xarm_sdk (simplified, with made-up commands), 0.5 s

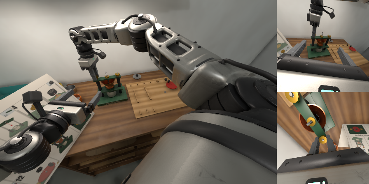R 596 -195 186, 0 0 -100, -70 71 0, 24. L 431 -88 241, 63 -76 -17, -77 -64 0, 106. Base. Head -44 44. Camera 99 -57 501, 52 -50 -69, -70 -72 0
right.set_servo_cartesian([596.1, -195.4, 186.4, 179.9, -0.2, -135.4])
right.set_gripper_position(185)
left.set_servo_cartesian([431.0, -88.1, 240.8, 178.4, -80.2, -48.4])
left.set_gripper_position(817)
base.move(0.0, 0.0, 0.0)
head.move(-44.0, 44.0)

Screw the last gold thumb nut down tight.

right.set_servo_cartesian([596.1, -195.4, 186.5, 179.9, -0.2, -135.1])
right.set_gripper_position(301)
left.set_servo_cartesian([430.9, -88.3, 240.9, 178.4, -80.2, -48.4])
